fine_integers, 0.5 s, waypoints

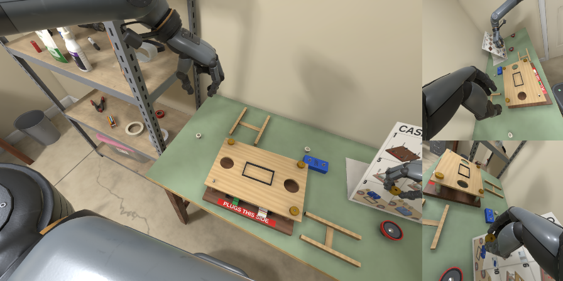R 494 -401 984, -1 -1 -100, 59 81 -2, 17, tips 17 29 124, 25 63 125, 6 62 125, -14 43 56. L 469 178 1198, -1 0 -100, -34 94 0, 32, tips 17 -22 123, 26 -71 125, 6 -71 125, -13 -40 66. Base. Camera 120 25 1494, 57 20 -80, 34 -94 0
49396,-40056,98356,-9718,-29803,248,1716,1680,2884,12353,2497,6320,12475,560,6179,12504,-1355,4276,5632,46947,17764,119784,5399,-30902,-52,3235,1707,-2224,12333,2573,-7120,12466,560,-7097,12462,-1309,-3993,6627,0,0,0

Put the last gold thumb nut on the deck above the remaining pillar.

46193,-29725,97083,-3968,-31086,200,180,1780,4184,11953,2497,5720,12175,560,5479,12204,-1336,4286,5634,46952,17783,119786,5401,-30902,-45,3219,1678,-2169,12334,2582,-7114,12468,560,-7119,12432,-1320,-4002,6610,4,0,3
